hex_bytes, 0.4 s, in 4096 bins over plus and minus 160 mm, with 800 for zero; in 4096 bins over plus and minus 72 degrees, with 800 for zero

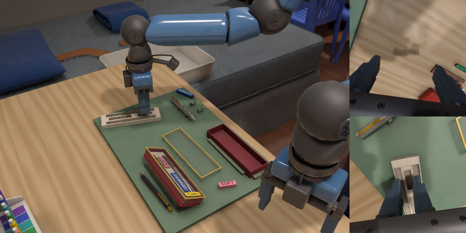R -101 545 742, 0 100 0, 20 0 -98, 22. L 187 476 326, 0 100 0, 77 0 -64, 94. Camera 597, -2 62 78, 100 3 0

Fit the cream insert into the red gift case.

80681B87B800800800C3C7FF7FE800800800800000
